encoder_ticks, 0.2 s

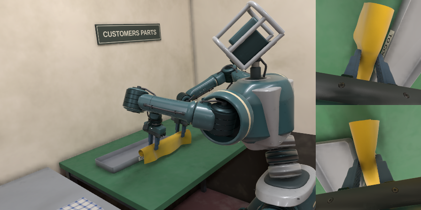R joints 106 29 -117 97 -90 64 -21, 515 -123 86, 22 0 -98, -98 2 -22, 30. L joints 105 22 -116 92 92 -65 -22, 521 88 87, 21 1 -98, 98 -1 21, 30. Torso joints 349. Base. Camera -365 947 571, 68 -70 -22, -73 -67 -10
3250,2376,713,3150,1019,2780,1804,30,3239,2304,726,3094,3091,1303,1796,30,349,0,0,2048

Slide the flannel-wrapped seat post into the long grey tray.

3250,2378,714,3151,1020,2779,1803,0,3240,2303,727,3094,3091,1303,1800,20,349,1,7,2048
